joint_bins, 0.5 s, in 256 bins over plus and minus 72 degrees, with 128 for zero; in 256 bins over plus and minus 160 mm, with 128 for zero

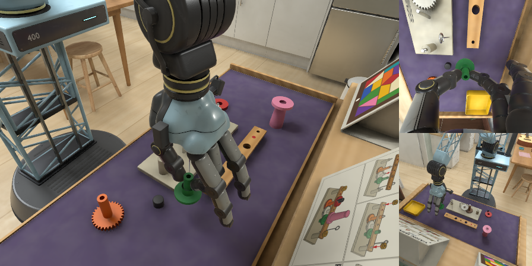R joints 20 43 5 88 -5 47 -9, 784 -212 921, 3 0 -100, 100 -8 3, 12, tips 0 -19 175, 30 95 176, 0 17 177, -30 95 177. Torso joints 492. Camera 934 -464 1277, -35 67 -65, 87 49 4

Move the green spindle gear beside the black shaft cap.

128 132 127 128 128 124 128 0 128 120 131 128 128 128 128 140 133 128 128 128 128
